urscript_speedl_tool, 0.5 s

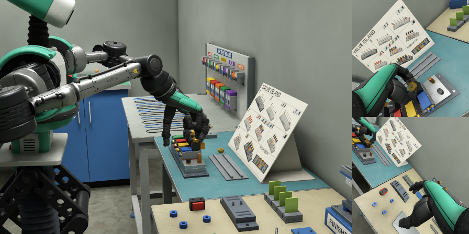R 13 329 1066, 1 100 0, 87 -1 49, 82, tips 15 -2 124, 24 95 126, 7 95 125, -10 40 66, -21 39 59. L 63 468 1512, 0 100 1, -100 0 -8, 19, tips 15 -27 124, 24 -63 126, 6 -61 126, -10 -40 66, -21 -39 59. Base. Camera 582, -1 25 97, 100 2 0

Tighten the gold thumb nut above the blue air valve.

speedl(in_tool([0.000, 0.000, 0.000, 0.00, 0.00, 0.00]), a=5) # right
rq_move(35) # right
set_thumb([0.000, 0.000, 0.000]) # right
set_index([0.000, 0.000, 0.000]) # right
set_middle([0.000, 0.000, 0.000]) # right
set_ring([0.000, 0.000, 0.000]) # right
set_little([0.000, 0.000, 0.000]) # right
speedl(in_tool([0.005, 0.001, 0.001, -0.01, 0.00, 1.44]), a=5) # left
rq_move(254) # left
set_thumb([0.005, -0.052, -0.019]) # left
set_index([-0.004, 0.026, -0.008]) # left
set_middle([-0.002, 0.024, -0.010]) # left
set_ring([0.000, 0.001, -0.010]) # left
set_little([0.003, 0.000, -0.010]) # left
set_base([0.000, 0.000, 0.000])
